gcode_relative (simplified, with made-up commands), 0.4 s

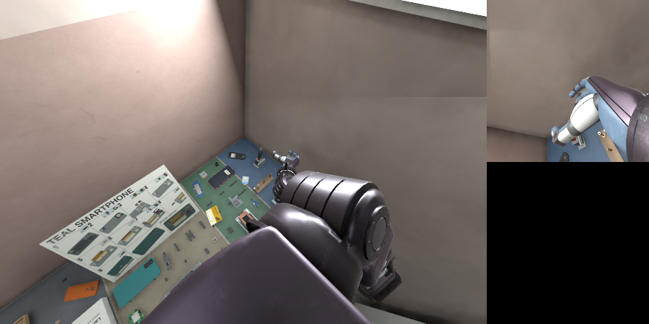R 276 -438 292, 90 -37 -25, -43 -85 -31, 41, tips 13 2 101, 13 74 99, 5 37 63, -8 33 56, -18 33 50. Base. Camera 100 -51 818, 40 -38 -84, -69 -72 0

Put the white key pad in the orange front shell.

G91 G1 X-23.6 Y-17.8 Z-56.6 A-8.3 B17.4 C20.5 S28.8
M100 (thumb) 0.2 4.7 -0.9
M100 (index) 0.1 -6.5 -3.7
M100 (middle) 0.2 0.4 -1.0
M100 (ring) 0.1 0.4 -1.2
